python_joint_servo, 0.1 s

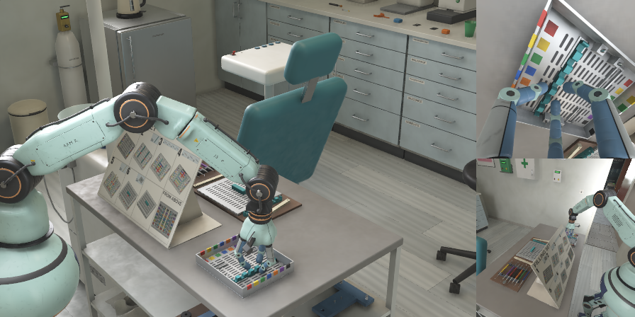R joints 45 52 74 10 55 -141, 425 -409 26, -1 11 -99, -1 99 11, 29, tips 0 -23 146, 20 11 147, -20 11 146. Torso joints 305. Base. Camera -466 -1467 1015, 56 70 -44, 77 -63 -3
arm.servo_j([0.780, 0.912, 1.289, 0.173, 0.960, -2.465])
arm.gripper.move(0.029)
arm.move_thumb(0.000, -0.023, 0.146)
arm.move_index(0.020, 0.011, 0.147)
arm.move_middle(-0.020, 0.011, 0.146)
torso.move(0.305)
base.move(0.000, 0.000, 0.000)

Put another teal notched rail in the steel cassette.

arm.servo_j([0.779, 0.906, 1.289, 0.172, 0.965, -2.463])
arm.gripper.move(0.030)
arm.move_index(0.019, 0.011, 0.146)
arm.move_middle(-0.020, 0.011, 0.147)
